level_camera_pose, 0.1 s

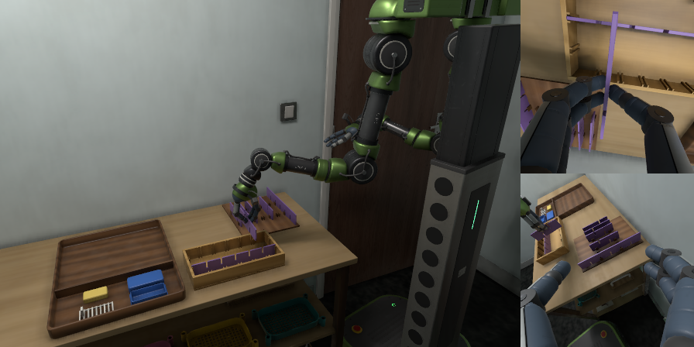R 304 511 1547, -87 48 -13, -4 19 98, 90, tips 0 -54 145, 12 53 147, -12 53 147. L -61 666 1164, 5 99 9, -91 8 -40, 0, tips 0 8 144, 12 -8 146, -12 -8 146. Base. Camera 1592, -1 39 92, 100 2 0
R576628637413548487496519598090t500500500i500500500m500500500 L485666541505599509409508460000t500500500i500500500m500500500 B500500500

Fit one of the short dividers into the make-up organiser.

L483671529505599509409508459000t500483490i500515493m500515493
